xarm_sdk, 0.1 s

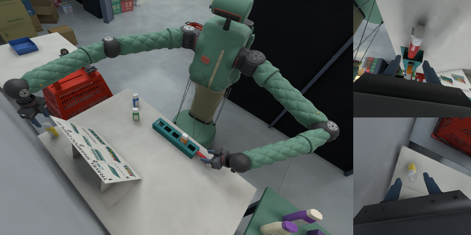R 1054 -518 140, 0 0 -100, -89 -45 0, 58. L 685 279 72, -14 -69 -71, 98 -20 0, 58. Base. Camera 1187 278 891, -59 -26 -76, -53 84 12
right.set_servo_cartesian([1053.8, -518.5, 140.3, -179.8, -0.1, -63.1])
right.set_gripper_position(444)
left.set_servo_cartesian([685.4, 279.2, 72.1, -179.9, 44.9, 78.6])
left.set_gripper_position(449)
base.move(0.0, 0.0, 0.0)

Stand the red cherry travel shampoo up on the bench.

right.set_servo_cartesian([1053.9, -518.4, 140.2, -179.8, -0.1, -63.1])
left.set_servo_cartesian([683.7, 277.6, 52.9, -179.8, 44.9, 79.1])
